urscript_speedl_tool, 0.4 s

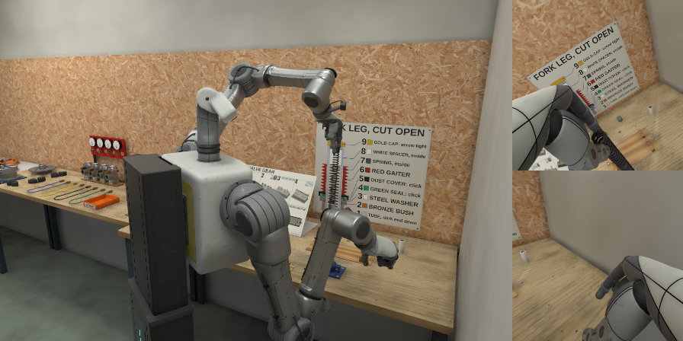R 376 568 1022, 3 87 50, 100 0 -6, 30, tips 13 19 134, 17 83 135, 7 47 80, -11 44 72. L 285 256 1269, 12 99 -2, -50 5 -86, 6, tips 16 -35 133, 17 -67 135, 7 -48 68, -11 -47 60. Base. Camera 741, 0 26 97, 100 0 0

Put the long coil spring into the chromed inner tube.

speedl(in_tool([0.001, 0.000, 0.000, 0.00, 0.00, 0.00]), a=5) # right
rq_move(181) # right
set_thumb([0.000, 0.000, 0.000]) # right
set_index([0.000, 0.000, 0.000]) # right
set_middle([0.000, 0.000, 0.000]) # right
set_ring([0.000, 0.000, 0.000]) # right
speedl(in_tool([-0.034, 0.004, 0.171, 0.00, 0.00, 0.00]), a=5) # left
rq_move(255) # left
set_thumb([0.000, 0.000, 0.000]) # left
set_index([0.000, 0.000, 0.000]) # left
set_middle([0.000, 0.000, 0.000]) # left
set_ring([0.000, 0.000, 0.000]) # left
set_base([0.000, 0.000, 0.000])
